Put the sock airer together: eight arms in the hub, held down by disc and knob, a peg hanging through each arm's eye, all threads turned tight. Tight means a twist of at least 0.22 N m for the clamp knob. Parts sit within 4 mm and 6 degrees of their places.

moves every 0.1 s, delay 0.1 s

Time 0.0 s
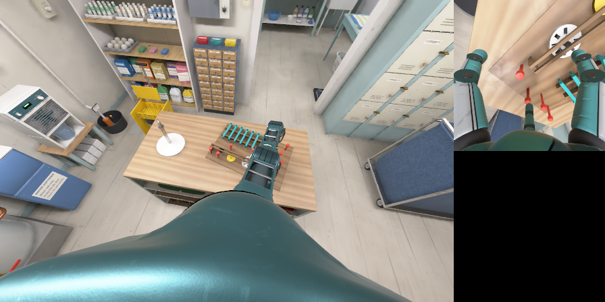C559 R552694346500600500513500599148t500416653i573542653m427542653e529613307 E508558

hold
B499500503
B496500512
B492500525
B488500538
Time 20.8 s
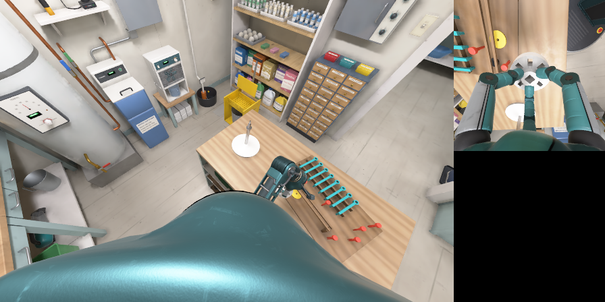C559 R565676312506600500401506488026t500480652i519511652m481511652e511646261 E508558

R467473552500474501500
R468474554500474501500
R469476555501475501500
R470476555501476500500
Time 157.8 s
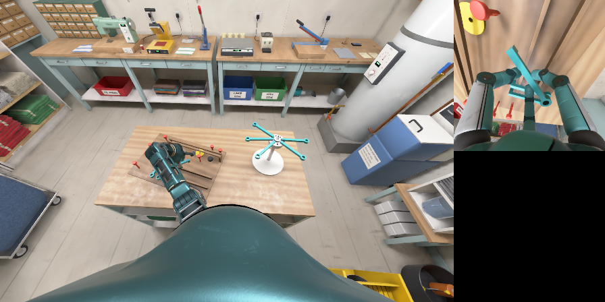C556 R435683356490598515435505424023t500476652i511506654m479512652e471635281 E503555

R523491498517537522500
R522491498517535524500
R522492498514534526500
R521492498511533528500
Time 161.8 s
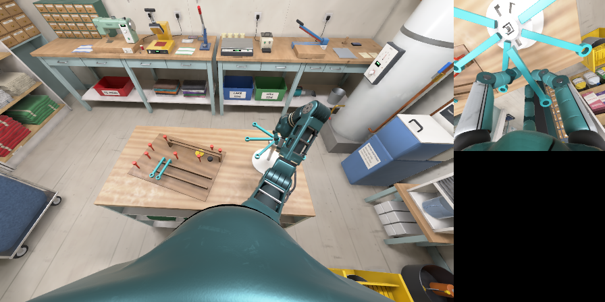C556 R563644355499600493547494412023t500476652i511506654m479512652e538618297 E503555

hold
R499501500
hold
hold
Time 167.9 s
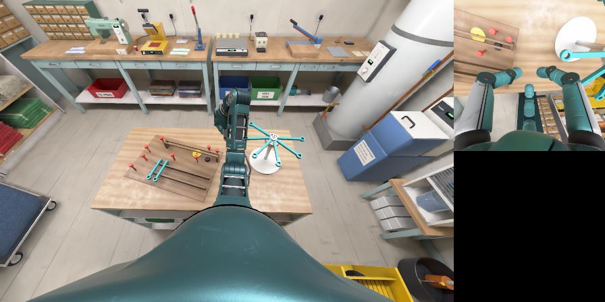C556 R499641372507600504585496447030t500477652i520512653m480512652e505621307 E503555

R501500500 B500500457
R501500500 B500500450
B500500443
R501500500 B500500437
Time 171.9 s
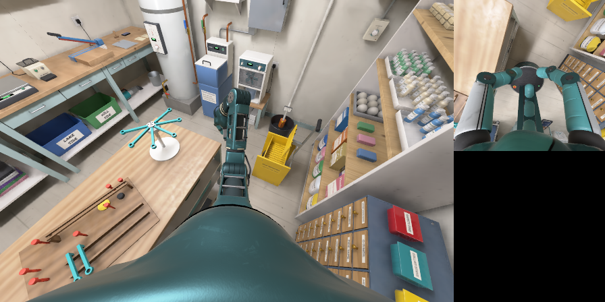C556 R498641372507600504585496447030t500477652i520512653m480512652e505621307 E503555

B437499521
B442499520
B448499519
R501501501 B456499517
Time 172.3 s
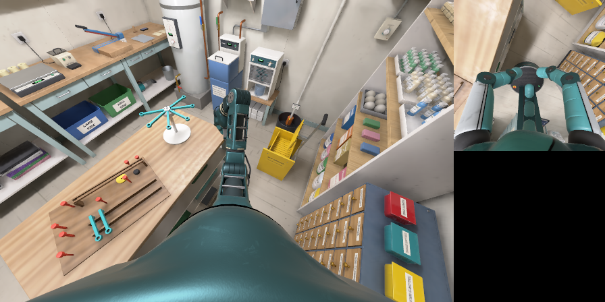C555 R498641372507600504585496447030t500477652i520512653m480512652e506621310 E503555

B464500512
B473500508
B483500506
B493500504
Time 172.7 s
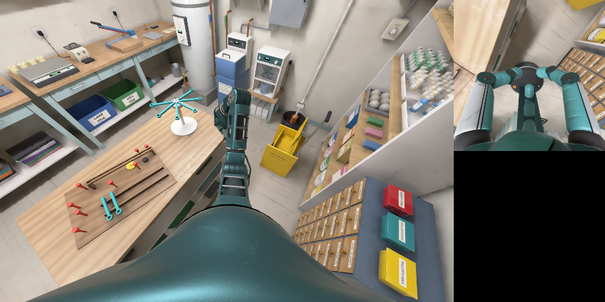C555 R499640373507600505585496447030t500477652i520512653m480512652e505621308 E503555

B500500505
B505500512
B508500523
R499500501 B510500532
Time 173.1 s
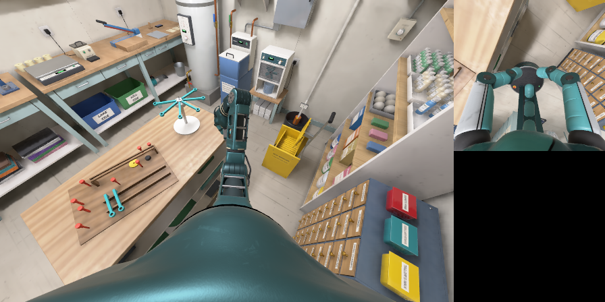C556 R498641372507600504585496447030t500477652i520512653m480512652e505621306 E503555

R498500500 B512500541
B515501549
B517501557
B519501563
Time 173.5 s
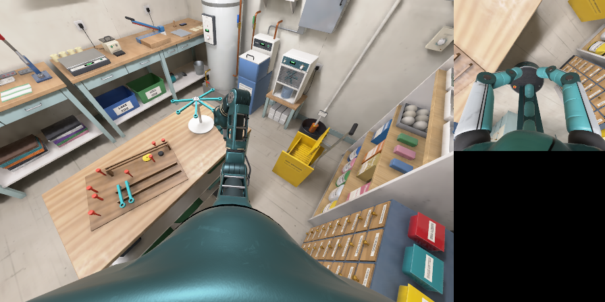C556 R498641372507600504585496447030t500477652i520512653m480512652e505621307 E503555

R499500501 B521501569
B522501574
B523502578
B524502582
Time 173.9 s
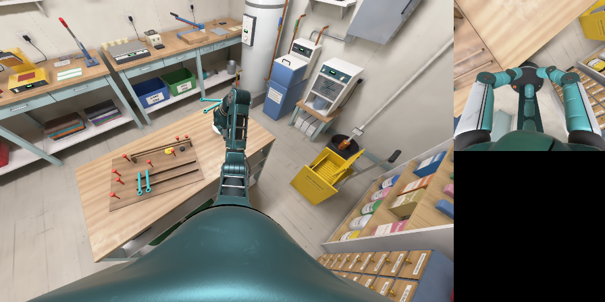C556 R498641372507600504585496447030t500477652i520512653m480512652e504621307 E503555

R499500500 B525502582
B525502582
B525502582
B524502581
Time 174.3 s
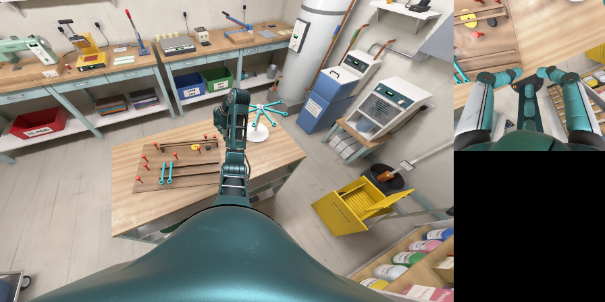C556 R498641372507600504585496447030t500477652i520512653m480512652e504621307 E503555

B523502577
B522502573
B521502568
B519501562
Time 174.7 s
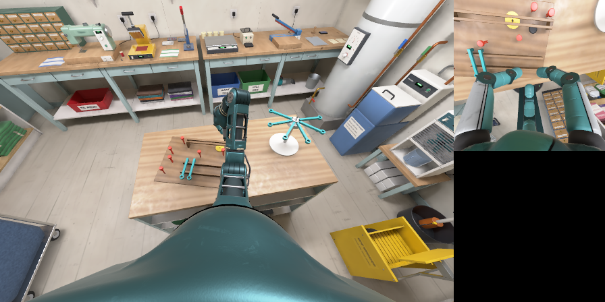C556 R498641372507600504585496447030t500477652i520512653m480512652e507621306 E503555

B517501555
B515501549
B512501541
R501500499 B509501532
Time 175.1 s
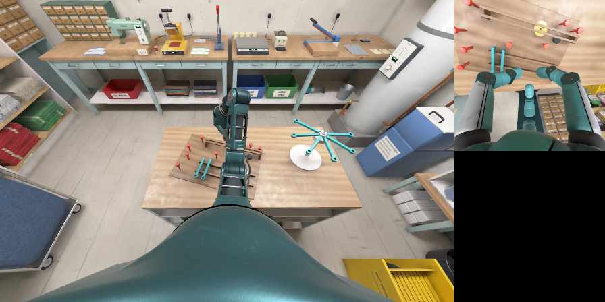C556 R498641372507600504585496447030t500477652i520512653m480512652e505621307 E503555

B506501522
B504501513
R502499499
hold
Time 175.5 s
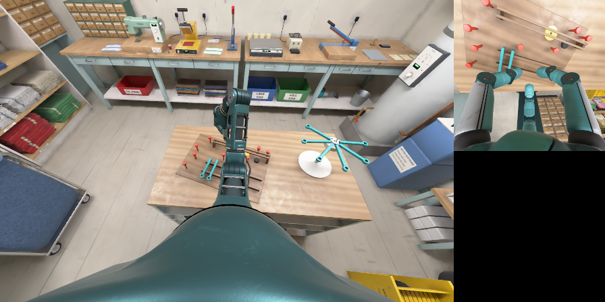C556 R498641372507600504585496447030t500477652i520512653m480512652e505621307 E503555

hold
hold
hold
R498502499500499500500 B500500500
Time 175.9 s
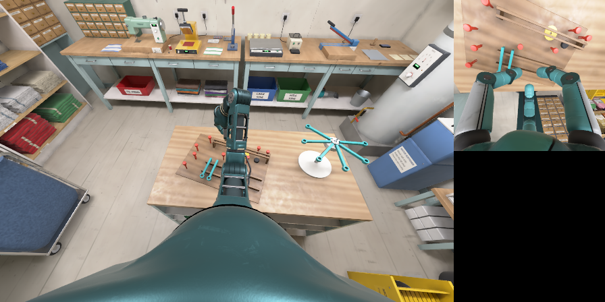C556 R499641372507600504585496447030t500477652i520512653m480512652e505621307 E503555

R496505497502496500500
R493509494508489499500
R491512492514481498500
R489516490520473496500
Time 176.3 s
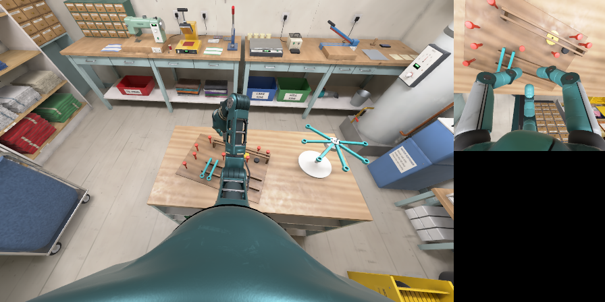C556 R496644371507599513590499457030t500477652i520512653m480512652e504624304 E503555

R490519490524468493500
R491521491526466490500
R492520492525466487500
R492520493523466482500
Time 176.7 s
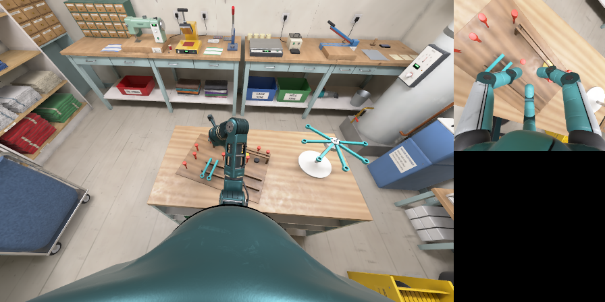C556 R492652368503585553599492508030t500477652i520512653m480512653e503639284 E503555

R492520493521467479500
R491520494517467475500
R492520494514467472500
R492520495510468470500
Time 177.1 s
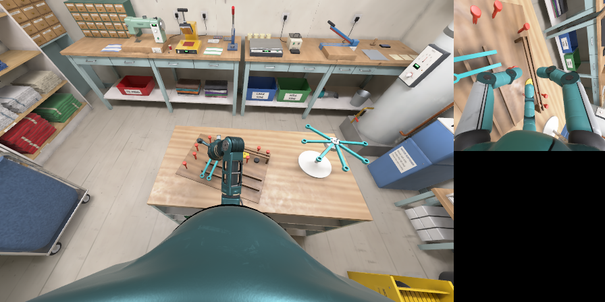C556 R488660365498567574576452545030t500477652i520512653m480512653e501645273 E503555

R493520495507469469500
R492519495504469467500
R492520495502469467500
R492519495502470467500
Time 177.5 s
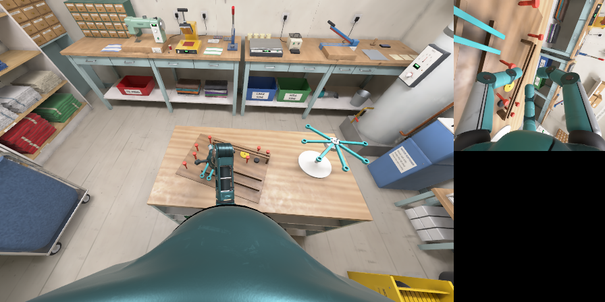C556 R485668363494563578527426562030t500477652i520512653m480512653e498646270 E503555

R493520495502470467500
R493520495499469467500
R493520496496469468500
R492521496493469469500
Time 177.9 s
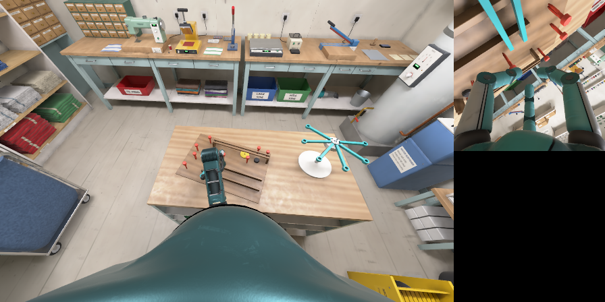C556 R482676361490566574462429559030t500477652i520512653m480512653e495646268 E503555

R492521497488469471500
R493519498480472476500
R494517499474476480500
R495516501470480485500
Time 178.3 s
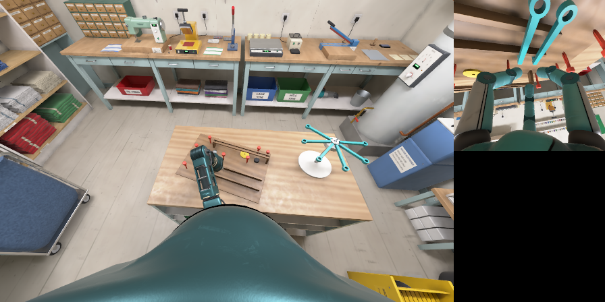C556 R479687359491587548414469541030t500477652i520512653m480512652e489642277 E503555

R496514501470484489500
R498509501473491493500
R499506501477497495500
R500505501484500497500
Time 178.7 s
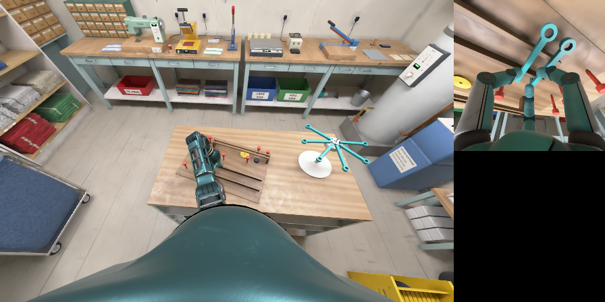C556 R478691359498599512406493534030t500477652i520512653m480512652e484633292 E503555

R500505500491500498500
R500505499
R500504499499500500500
hold
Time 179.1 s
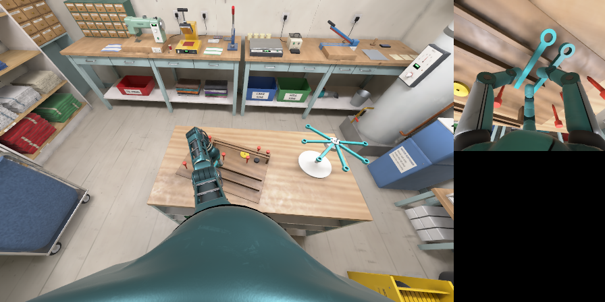C556 R478694358500600500406500534030t500477652i520512653m480512652e481623303 E503555

hold
R500501500
R500501500
hold
hold
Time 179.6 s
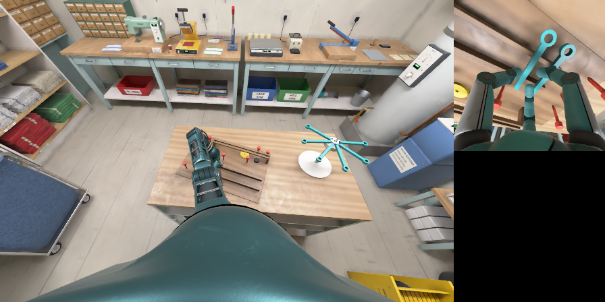C556 R478694358500600500406500535030t500477652i520512653m480512652e481623303 E503555

R500505501
R500510501
R500514501
R500516501
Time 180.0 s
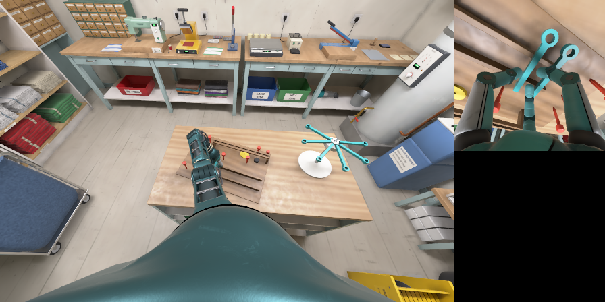C556 R478697359500600500406500535030t500477652i520512653m480512652e481622304 E503555

R500512500
R500507500
R500503500
hold
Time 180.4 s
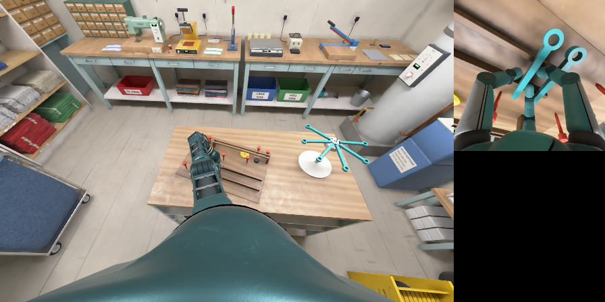C556 R478701359500600500406500535030t500477652i520512653m480512652e480618307 E503555

hold
Rt500509500i498499500m501499500
Ri497498500
hold
Rt500503500i499500500
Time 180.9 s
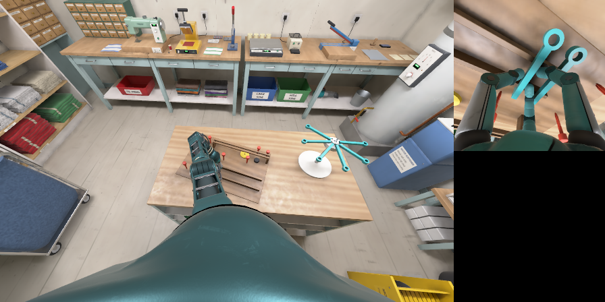C556 R478701359500600500406500535024t500483652i519511652m481511652e480618307 E503555

Rt500504500m501499500
Rt500505500m502499500
Rt500506498i500500499
Rt500506497m503498499
Rt500506496
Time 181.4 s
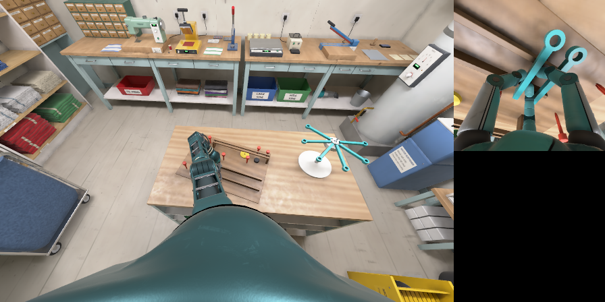C556 R478701359500600500406500535022t500486653i519511653m481511653e480618307 E503555

Rt500506496m504498498
hold
hold
R500497500
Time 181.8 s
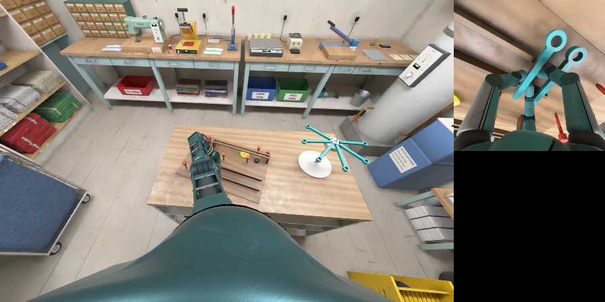C556 R478701359500600500406500535022t500486652i519511652m481511653e480618307 E503555

R500493500
R500488500
R501484500502500501500
R501485500509501502500
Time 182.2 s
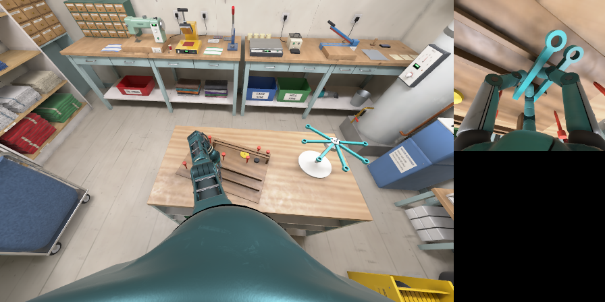C556 R478698359500600501406500535022t500486652i519511652m481511652e481622303 E503555

R502487498515501503500
R502487497520503504500
R504485498523506505500
R510478499525512507500
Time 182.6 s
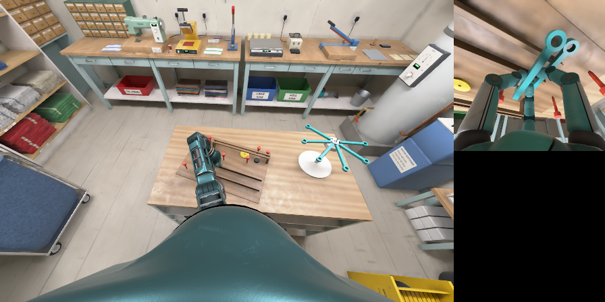C556 R479692359495597524408486536022t500486652i519511652m481511652e486637286 E503555

R516472500528518510500
R520473501531519513500
R523476501531519514500
R531474502526524517500
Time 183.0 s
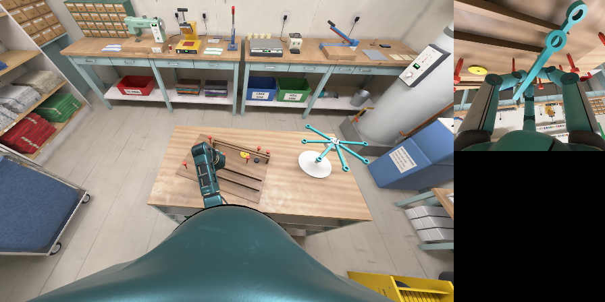C556 R484682360492581558420460545022t500486652i519511652m481511652e492644273 E503555

R539470503519529521500
R545470504514532525500
R548473504511533528500
R550474503509533529500
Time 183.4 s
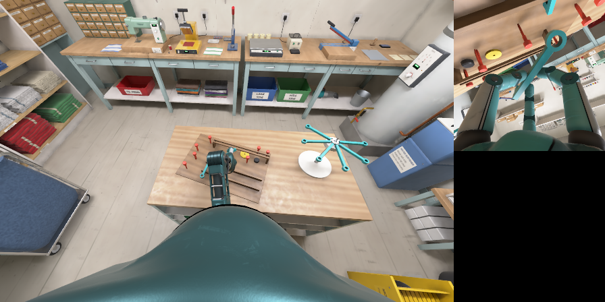C556 R500669362501558581458426553022t500486652i519511652m481511652e498647264 E503555

R549475502508533530500
R548477500507532531500
R548479499508531531500
R548480499509532531500
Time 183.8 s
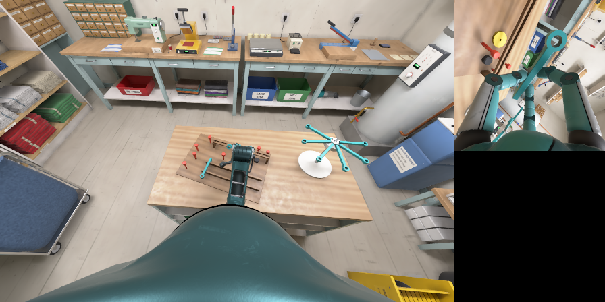C556 R522658363518552583521415549022t500486652i519511652m481511652e504646267 E503555

R547481499510532531500
R547482498510531531500
R547482497509532531500
R547482496506532531500
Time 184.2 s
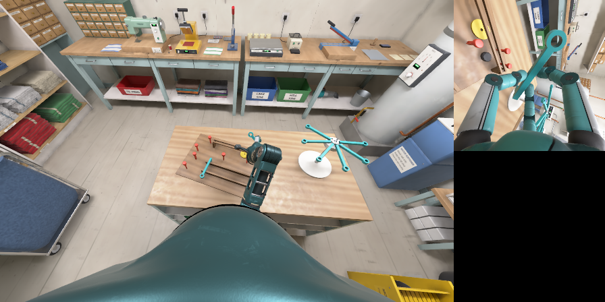C556 R545649362533553578577437510022t500486652i519511652m481511652e515644271 E503555

R547483496504533531500
R547483495501533531500
R546484495498533531500
R545485495494533530500
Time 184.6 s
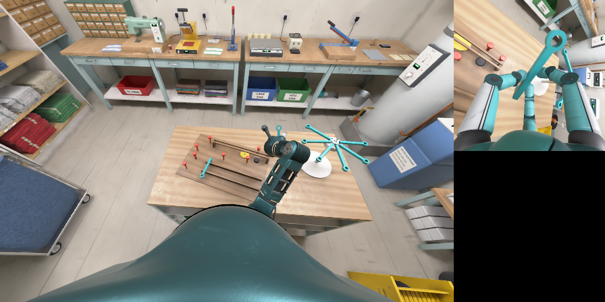C556 R563643360540566564592473470022t500486652i519511652m481511652e524640276 E503555

R543486494490533529500
R543486494485533528500
R542487494482532527500
R543488493482532524500
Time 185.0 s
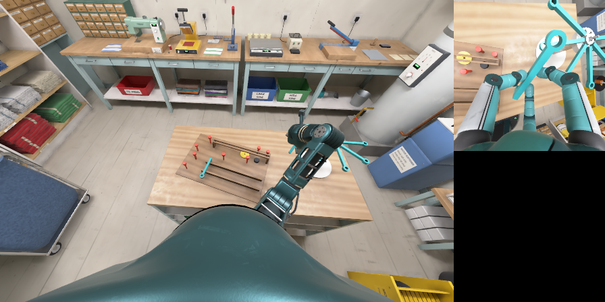C556 R584637356528591530568503426022t500486652i519511652m481511652e545620289 E503555

R545488491484533521500
R549488487490534514500
R551489484496533507500
R543493485499524502500
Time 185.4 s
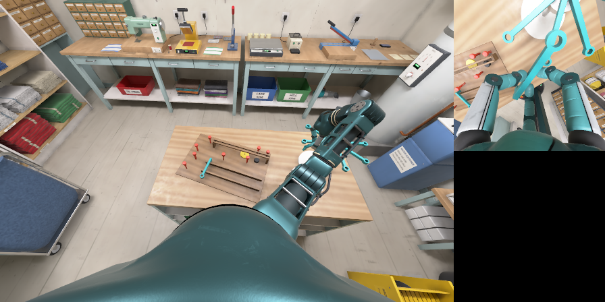C556 R603632351508600502524500403022t500486652i519511652m481511652e559600293 E503555

R531496488500514500500
R520498492501506499500
R513499495
R507500498
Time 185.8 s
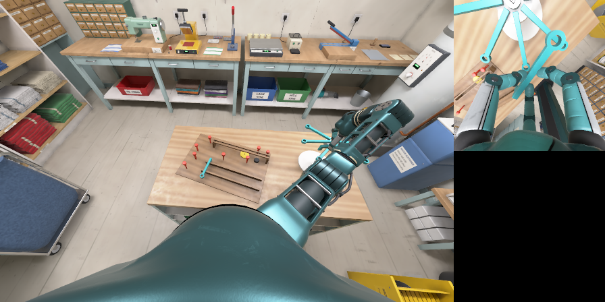C556 R616630347506600501505500400022t500486652i520512652m482511652e564595291 E503555

hold
hold
hold
B500500502
B500500507
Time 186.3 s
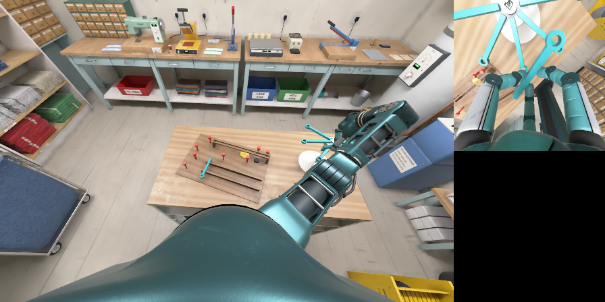C556 R617630346507600501505501400022t500486652i520512652m482511652e564594291 E503555

B500500515
B500500524
B500500532
R498500501499500500500 B500500540
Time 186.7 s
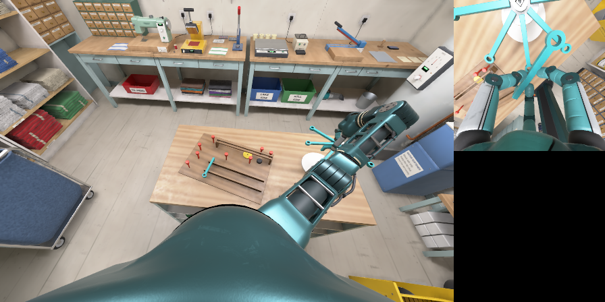C556 R617630346507600501505501400022t500486652i520512652m482511652e563595292 E503555

B500500547
B500500553
B500500558
B500500564
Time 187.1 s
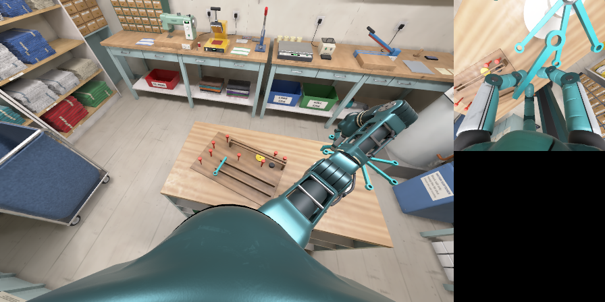C556 R617630346507600500505500400022t500486652i520512652m482511652e562594293 E503555

R499499500 B500500569
R499499501 B500500575
R499500501 B500500578
B500500581
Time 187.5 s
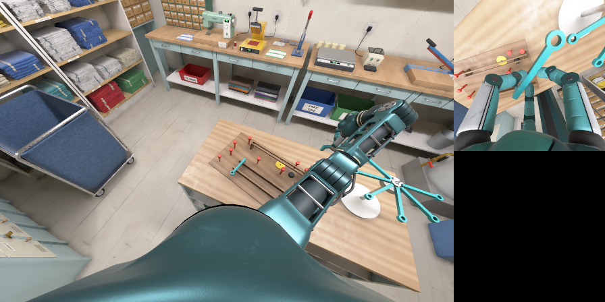C556 R617630347507600500505500400022t500486652i520512652m482511652e561594293 E503555

B500500582
B500500584
B500500584
B500500586
